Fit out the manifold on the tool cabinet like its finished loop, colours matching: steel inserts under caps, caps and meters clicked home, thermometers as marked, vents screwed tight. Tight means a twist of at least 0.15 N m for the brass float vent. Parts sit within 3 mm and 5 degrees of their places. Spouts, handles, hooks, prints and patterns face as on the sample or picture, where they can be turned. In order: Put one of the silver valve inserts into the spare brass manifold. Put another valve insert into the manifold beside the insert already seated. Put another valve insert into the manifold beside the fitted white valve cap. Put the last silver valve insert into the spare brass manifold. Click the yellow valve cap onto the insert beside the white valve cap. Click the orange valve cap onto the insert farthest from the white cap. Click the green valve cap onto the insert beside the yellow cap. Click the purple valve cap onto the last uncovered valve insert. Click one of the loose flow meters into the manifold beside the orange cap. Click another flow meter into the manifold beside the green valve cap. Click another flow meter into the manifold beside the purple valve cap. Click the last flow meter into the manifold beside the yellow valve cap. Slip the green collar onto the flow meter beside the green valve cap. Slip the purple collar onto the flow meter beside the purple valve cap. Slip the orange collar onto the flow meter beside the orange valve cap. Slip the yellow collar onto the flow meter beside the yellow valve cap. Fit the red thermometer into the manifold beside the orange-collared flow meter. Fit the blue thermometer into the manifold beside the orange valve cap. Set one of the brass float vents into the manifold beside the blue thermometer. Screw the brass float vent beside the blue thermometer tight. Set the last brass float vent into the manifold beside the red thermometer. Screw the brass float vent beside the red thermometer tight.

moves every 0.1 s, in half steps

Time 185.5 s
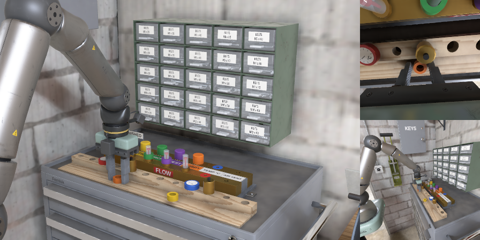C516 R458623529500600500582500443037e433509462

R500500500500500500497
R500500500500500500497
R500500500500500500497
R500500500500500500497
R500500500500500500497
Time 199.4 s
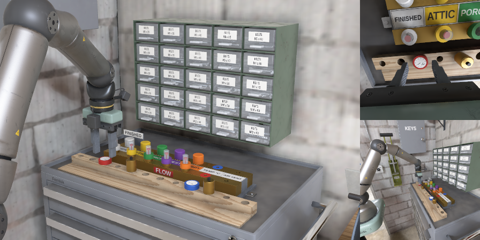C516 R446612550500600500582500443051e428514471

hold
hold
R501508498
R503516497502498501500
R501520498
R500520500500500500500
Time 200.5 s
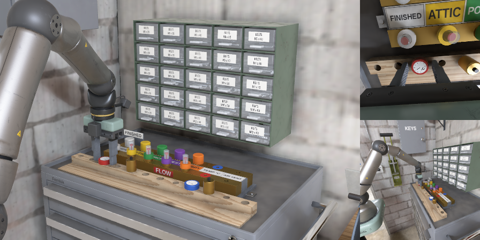C516 R446617550500600501582501443051e429515472

hold
R500500500500500500497
hold
R500500500500500500497
hold
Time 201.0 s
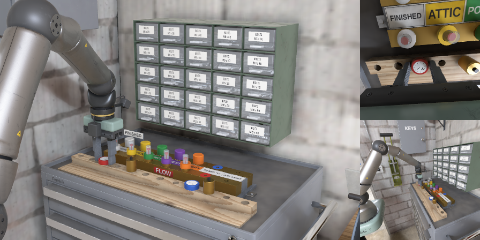C516 R446617550500600501582501443042e429515472

R500500500500500500497
hold
R500500500500500500497
hold
R500500500500500500497
hold
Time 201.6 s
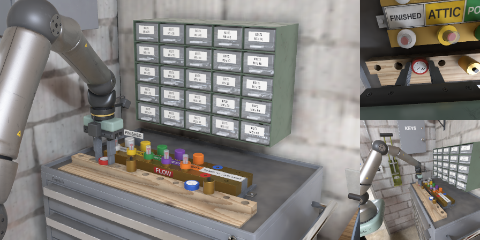C516 R446617550500600501582501443036e429515472

R500500500500500500497
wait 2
R500486500
R502472501
R507458498500502500500
R516452493500506500500
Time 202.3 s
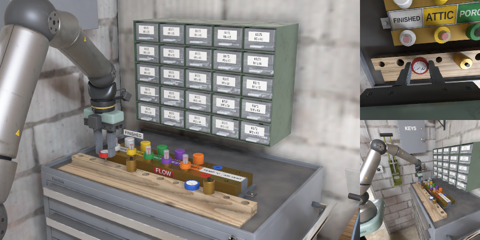C516 R448610550500600501581501442036e429513470

R539454481500516500500
R561462473500524500500
R578470469500530500500
R589476462499534502500
R593480460499536502500
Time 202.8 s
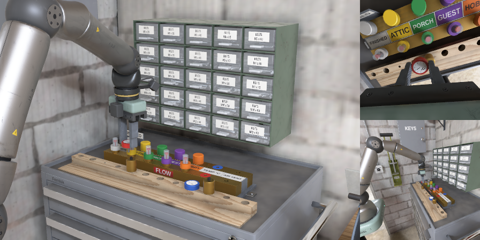C516 R467601541499600500564501423036e432511464

R596482460500536500500
R594480461500536500500
R594480459498536499500
R594480459498538499500
R593482460500538500500
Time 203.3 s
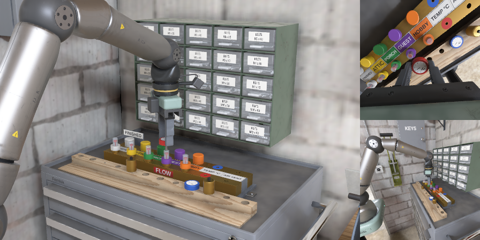C516 R493596530499600500533500406036e439511462

R594486461500536500500
R592492462500534500500
R579512467500530500500
R564534473500524500500
R544552482498516499500
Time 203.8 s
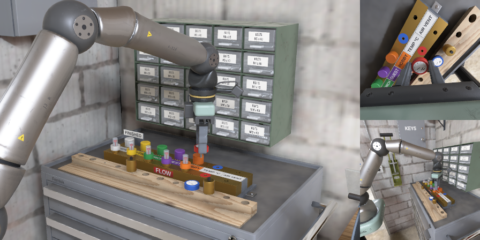C516 R514599521499600500505500400036e448516463

R525558489500510497500
R508548496
R503530500500502500500
R500514500
hold
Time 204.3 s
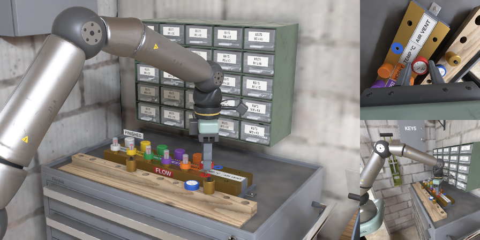C516 R516609520500600500502500400036e451519466

hold
hold
R500504500
R498510499
R500516500
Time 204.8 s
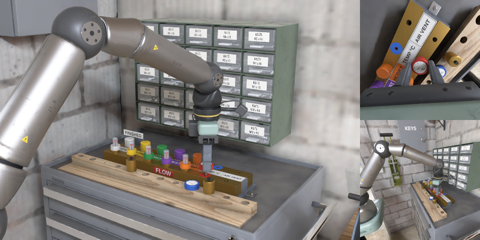C516 R516610520500600500502500400036e451519466

R500518500
R500520500
R500520500
R500522500
R502522501501500498500
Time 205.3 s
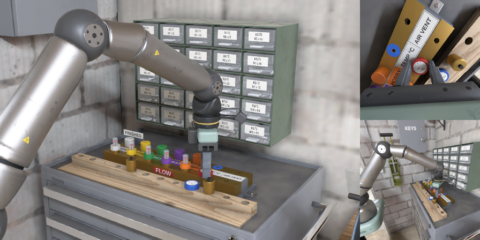C516 R516614520500600500502500400036e452520467

R502516501
R502516501
R502510501
R502504501
R502502501
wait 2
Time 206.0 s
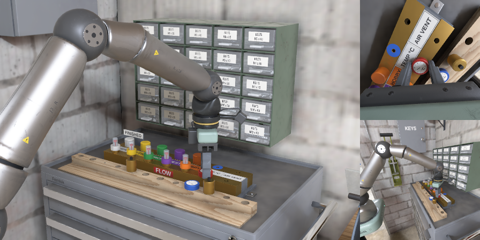C516 R516614520500600500502500400036e452520467

R502502501500500500510
hold
hold
hold
R498492499
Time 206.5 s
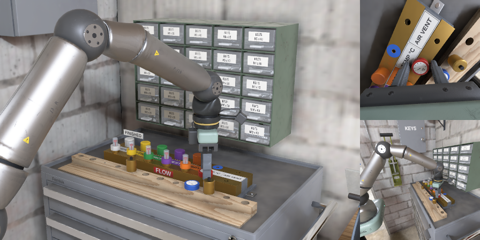C516 R516615520500600500502500400046e452520467

R498480496
R490470484500494500500
R476468467500486500500
R466480453500482500505
R463498448500482500500
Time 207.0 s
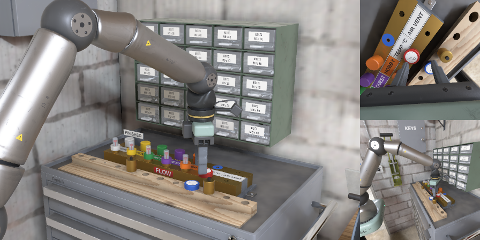C516 R511608514500600501511501401051e447514460

R471514460499486502500
R482522477499492502500
R492520494500496500500
hold
hold
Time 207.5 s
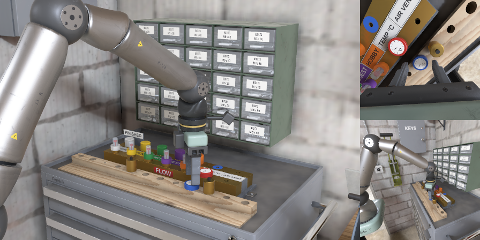C516 R507612508500600501518501402051e445511457

hold
hold
R500508500
R498518499
R498522499
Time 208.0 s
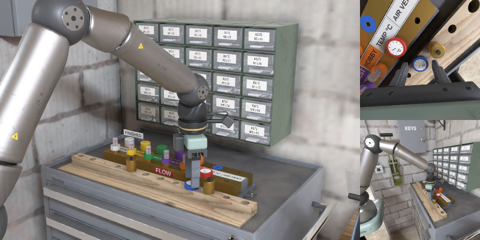C516 R507615508500600501518501402051e446512457

R500518500
R502514501
R500510500
hold
hold
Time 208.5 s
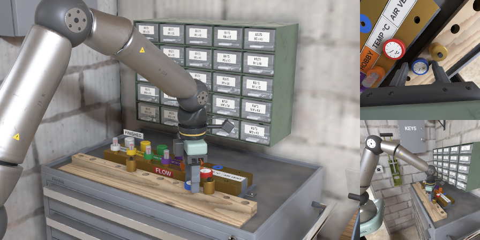C516 R507617508500600501518501402051e447513458

R500500500500502500497
hold
R500500500500500500497
hold
R500500500500500500497
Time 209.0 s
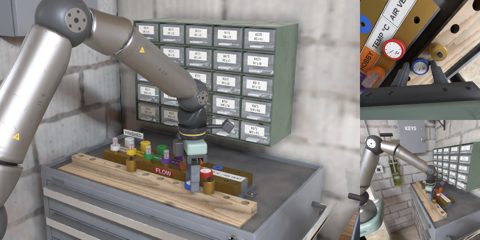C516 R507617508500600501517501402042e447513458

hold
R500500500500500500497
hold
R500500500500500500497
hold
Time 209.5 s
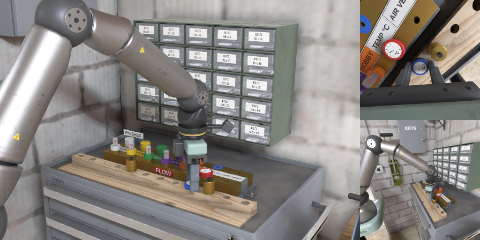C516 R507617508500600501517501402036e447513458

R500500500500500500497
hold
R500500500500500500497
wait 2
R500488500
R502472501
R503458503500502500500
R508450509500508500500
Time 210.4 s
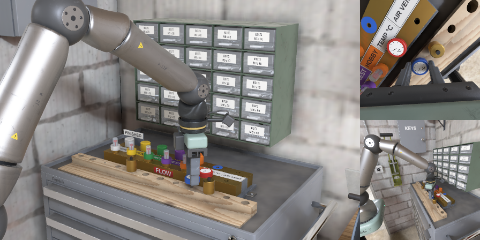C516 R507613508500600501517501401036e445511457

R516452524500518500500
R525460536500526500500
R532470542499532502500
R535476545500534500500
R533486548500536500500
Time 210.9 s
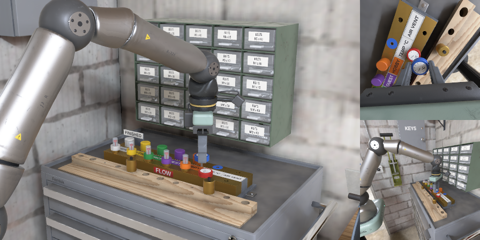C516 R514602518500600500492500400036e448515463

R533496548500536500500
R534508547500536500500
R535518545500534500500
R529522540501530498500
R523526535503524500500
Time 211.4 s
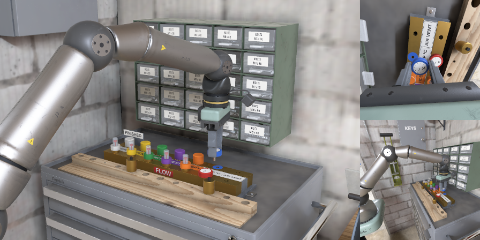C516 R523604530500600500460500408036e455527474

R515524523500516500500
R511520512500510500500
R503510505
hold
hold
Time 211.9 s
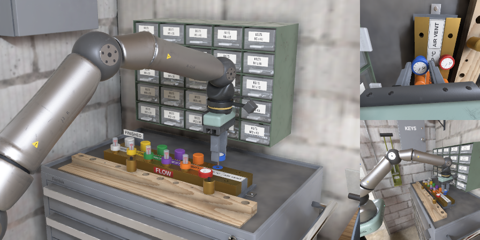C516 R525608534500600500452500412036e457531477

hold
R500504500
R500510500501498498500
R500514500
R500516500
R500522500
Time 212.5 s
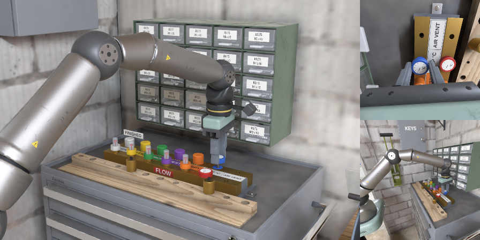C516 R525610533500600501453501412036e457531477

R502528501
R502524501
R502522501
R502518501
hold
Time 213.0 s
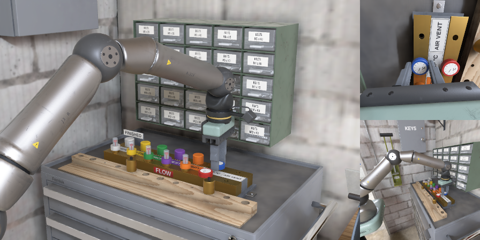C516 R525615533500600501453501412036e458532478

R502510501
R502502501
R502500501
hold
hold
R502500501500500500510
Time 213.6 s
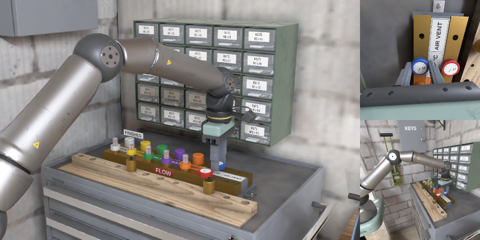C516 R525615533500600501453501412037e458532477

hold
hold
hold
R500494497
R499480494500498500500
R496470483500492500500
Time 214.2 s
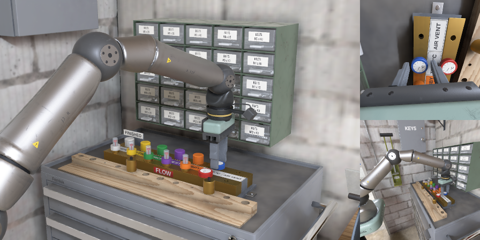C516 R525612533500600501454501411046e458532477

R492470470500482500500
R487476456500474500497
R486482444500468500500
R486486439498464499500
R484490438498462499500
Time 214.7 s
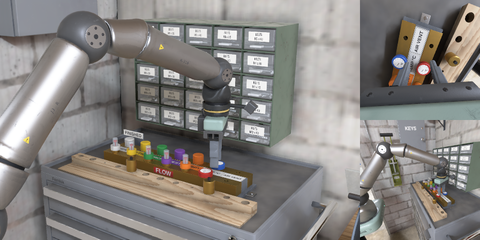C516 R522606519501600501481501402043e453521467

R483492436499464502500
R484492438499464502500
R485494443500466500497
R487496450500470500500
R491500461499478502500
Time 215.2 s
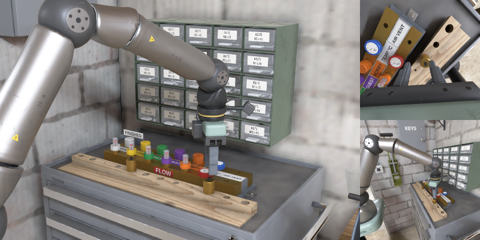C516 R518605503500600501513501401040e449512456

R494506476499486502500
R497508487500492500500
hold
R498500499
hold
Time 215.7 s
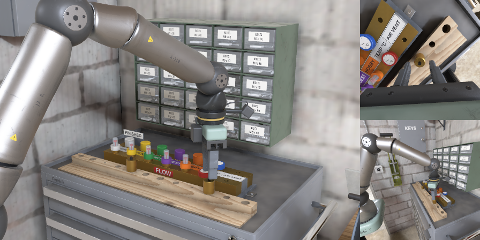C516 R517606501500600501518501402040e448511454

hold
R499510502
R499520502
R499528502
R500532500
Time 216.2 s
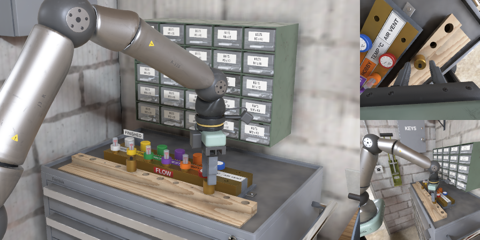C516 R517611501500600501518501402040e449512455

R500528500
R500524500
R500516500
R500510500
R500504500
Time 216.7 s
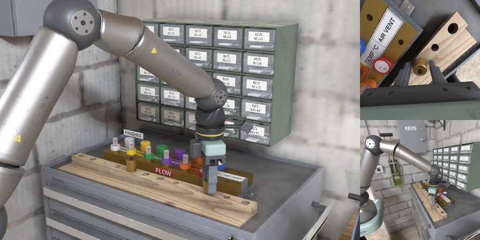C516 R517615501500600501518501402040e451513456

hold
R500500500498500499496
hold
R499500502500500500496
hold
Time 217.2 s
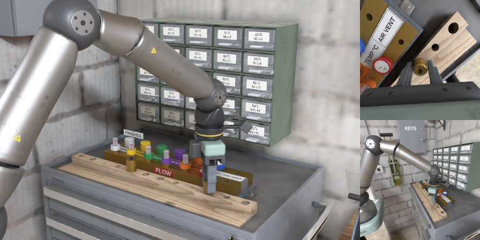C516 R517616501500600500518500402032e451514456

R500500500500500500496
hold
R500500500500500500496
hold
R500500500500500500496
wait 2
R500488500
R502476501
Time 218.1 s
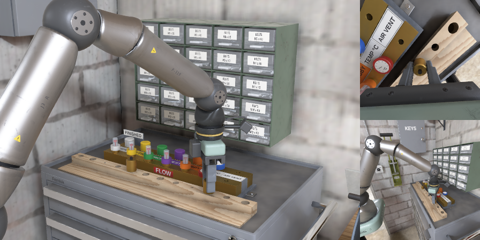C516 R517615501500600500518500402027e450513456

R509470508500496500500
R518472515500488500500
R532480527500480500500
R540486533500476500500e537526512
R540494533500476500500
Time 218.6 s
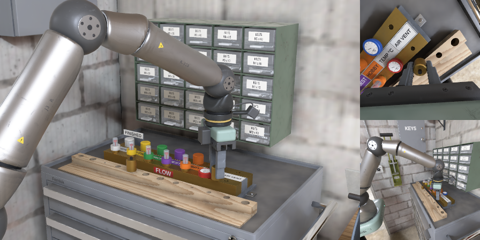C516 R523608507500600500531500405027e455516457

R537498528500478500500
R525502520500484500500
R514508512500484500500
R506506505501454498500
R502502504501420498500
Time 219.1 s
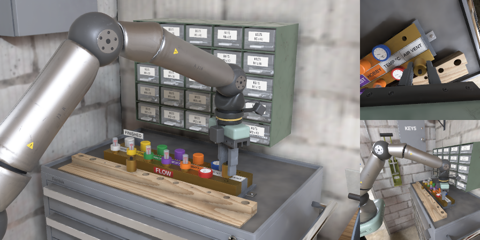C516 R529609511500600500555500416027e461521460

R500498500500404500500
R498498499500402500500
R500500500500400500500
R500500500498400499500
R500500500498400499500
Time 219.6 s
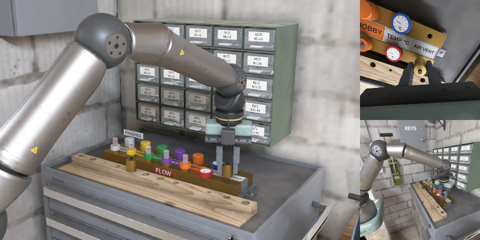C516 R529609511500600500600500494027e464521455

R500498500500400500500
R500498500500400500500
R500500500500400500500
R500500500500400500500
R500500500500400500500
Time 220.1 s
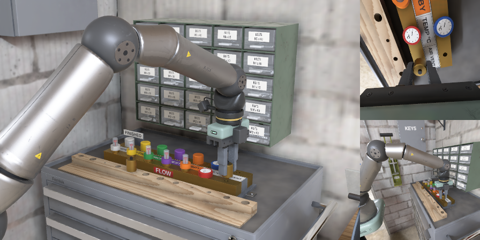C516 R529609511500600500562500578027e469523450

R500500500500400500500
R500500500500400500500
R500500500500400500500
R500500500501406498500
R500498500501442498500
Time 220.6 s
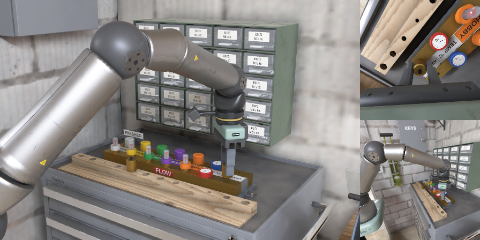C516 R529609511500600500474500597027e473524445

R500498500500480500500
hold
hold
R501502498
R501506498
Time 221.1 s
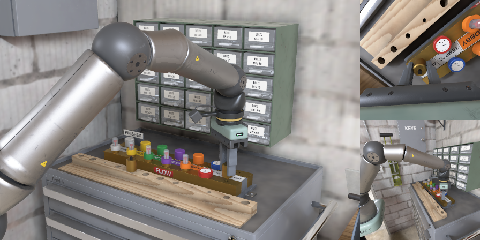C516 R529609511500600500466500594027e474525444

R501510498
R501510498
R500508500
R500506500
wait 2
R500508500500542500504
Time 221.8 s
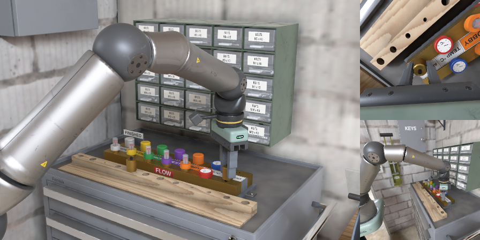C516 R529611511500600500466500594027e474525444

R500508500500586500500
R498508499499602502500
R498508499499604502500
R497508500500604500500
R497508500500604500500
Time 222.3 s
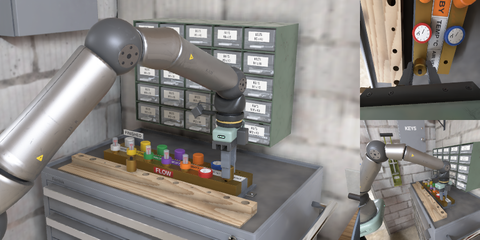C516 R530611511501600500543500590027e469523450

R497508500502606501500
R499508502500604503500
R499508502500604503500
R499508502502604501500
R497508500500604500500
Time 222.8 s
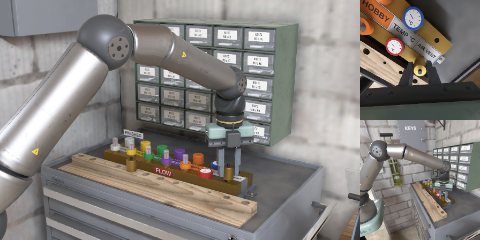C516 R529611511501600500600499505027e465522455

R497508500500604500500
R497508500502604501500
R497508500502604501500
R500508500500604503500
R499508502500604503500
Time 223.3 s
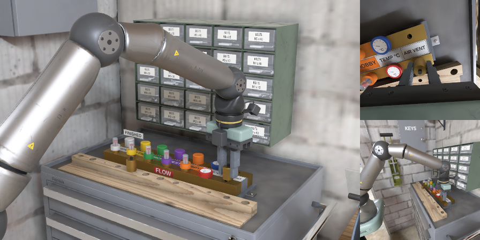C516 R529611511501600500561500420027e461522460

R499508502502606501500
R498508499500604500500
R498508499500604500500
R498510499500604500500
R497510500500604503500
